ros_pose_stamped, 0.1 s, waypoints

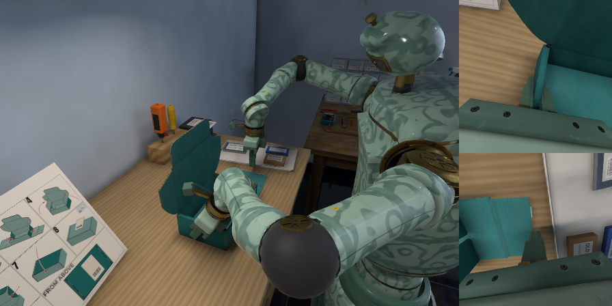R 495 -125 40, 1 -1 -100, 1 -100 1, 0. L 560 239 29, 53 -6 -85, -13 -99 -1, 9. Base. Camera 310 728 576, 26 -83 -49, -95 -30 -1
right_pose: {position: {x: 0.4948, y: -0.1254, z: 0.0396}, orientation: {x: 1.000, y: 0.007, z: 0.007, w: 0.007}}
right_gripper: {position: 0.0000}
left_pose: {position: {x: 0.5603, y: 0.2393, z: 0.0287}, orientation: {x: 0.959, y: -0.062, z: 0.276, w: 0.015}}
left_gripper: {position: 0.0088}
base: {forward: 0.0000, left: 0.0000, turn_left: 0.000}

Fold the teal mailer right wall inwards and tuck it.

right_pose: {position: {x: 0.4956, y: -0.1316, z: 0.0094}, orientation: {x: 1.000, y: 0.004, z: -0.009, w: 0.016}}
left_pose: {position: {x: 0.5612, y: 0.2405, z: 0.0237}, orientation: {x: 0.957, y: -0.064, z: 0.282, w: 0.011}}
left_gripper: {position: 0.0044}
base: {forward: -0.0001, left: -0.0001, turn_left: -0.001}
